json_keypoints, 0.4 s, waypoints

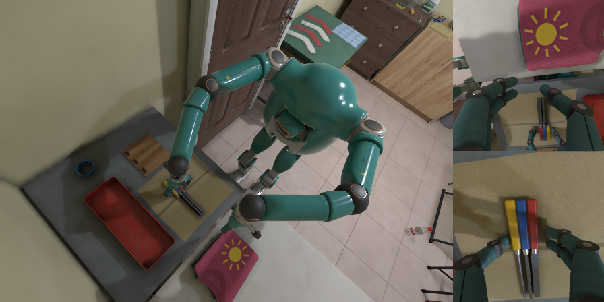R 636 -177 18, -1 0 -100, -100 2 1, 61, tips 0 -42 146, 12 36 147, -12 37 147. L 605 86 130, -2 0 -100, 99 -16 -2, 36, tips 0 27 146, 12 -26 147, -12 -26 147. Base. Camera 838 44 924, -47 -19 -86, -66 73 20
{"right": {"points": [637.0, -176.5, 138.4, 676.6, -177.5, 18.1, 595.7, -175.6, 18.6], "thumb": [0.0, -41.5, 145.6], "index": [11.5, 36.2, 147.0], "middle": [-11.5, 36.8, 146.9]}, "left": {"points": [607.2, 85.2, 249.9, 632.8, 81.1, 129.5, 577.6, 90.0, 130.4], "thumb": [0.0, 27.4, 145.7], "index": [11.5, -25.6, 146.9], "middle": [-11.5, -25.6, 146.9]}, "base": [0.0, 0.0, 0.000]}

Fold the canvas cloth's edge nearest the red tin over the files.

{"right": {"points": [637.0, -176.5, 143.9, 675.3, -177.5, 23.6, 597.0, -175.7, 24.1], "thumb": [0.0, -38.8, 145.6], "index": [11.5, 36.9, 147.0], "middle": [-11.5, 37.6, 146.9]}, "left": {"points": [607.2, 85.2, 250.1, 633.0, 81.0, 129.6, 577.4, 90.0, 130.6], "thumb": [0.0, 27.3, 145.7], "index": [11.5, -26.0, 147.0], "middle": [-11.5, -26.0, 147.0]}}
